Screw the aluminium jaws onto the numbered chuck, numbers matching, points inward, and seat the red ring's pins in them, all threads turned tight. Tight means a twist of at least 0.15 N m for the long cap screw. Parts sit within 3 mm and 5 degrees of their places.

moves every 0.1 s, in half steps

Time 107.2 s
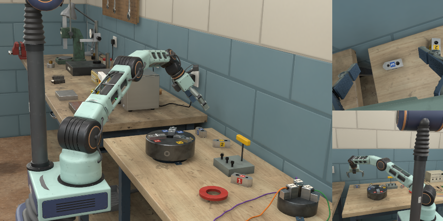C515 R542637767558579521534500406138e467579672

hold
R500532500500500500473
R501564499
R500574500
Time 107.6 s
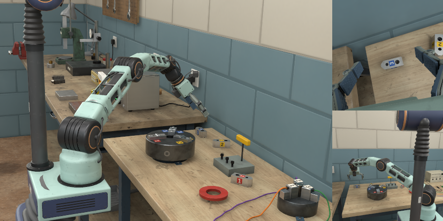C515 R542646767558579520534500406120e467580673

R500558500
R500532500
hold
hold
hold
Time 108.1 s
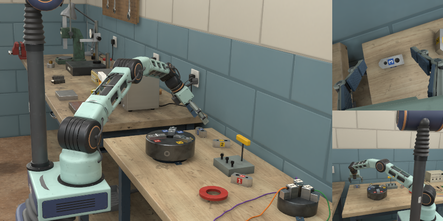C515 R542652767558579521534500406111e467582674

R501530499
R503558497501498501500
R501562499
R501542499
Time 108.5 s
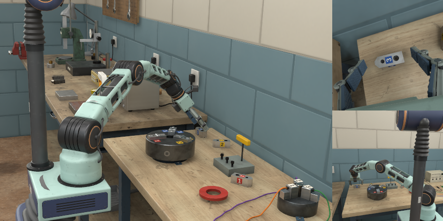C515 R543661767557579521535500406111e467584674

R500528500
R500520500
hold
R499502501
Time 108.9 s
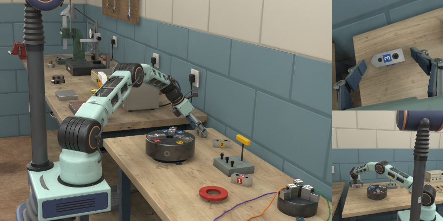C515 R543666767557579522535501406111e467586675

R500500500500500500460
R500500500500500500460
R500500500500500500460
R500500500500500500460
